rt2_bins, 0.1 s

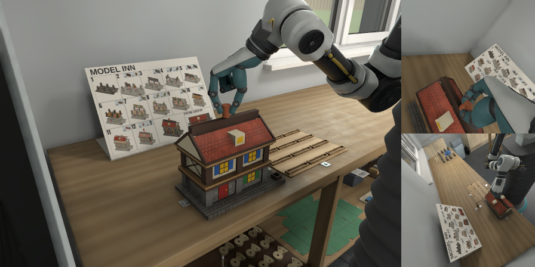R 347 -346 211, 5 1 -100, 77 -63 3, 11, tips 15 31 124, 24 56 126, 6 58 125, -10 42 57, -22 41 51. Base. Camera 538 207 400, -21 -89 -40, -97 24 -2

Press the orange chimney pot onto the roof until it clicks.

0 128 128 128 128 128 128 255 129 134 125 127 125 126 127 126 126 128 128 128 129 128 129 128 128 128
